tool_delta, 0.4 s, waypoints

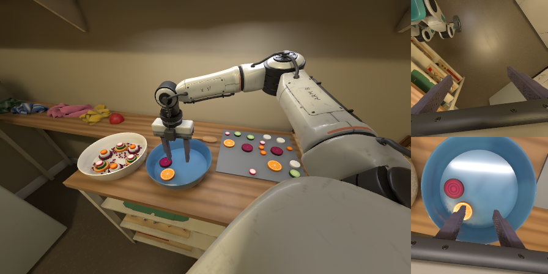R -108 402 384, -1 100 1, 99 1 -13, 63. L -487 110 -220, 0 100 0, -73 0 -68, 128. Base. Head -43 38. Camera 1345, 0 61 79, 100 0 0

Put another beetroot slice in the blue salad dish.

R574621502500500499503 L500500500 B500500500 E500500
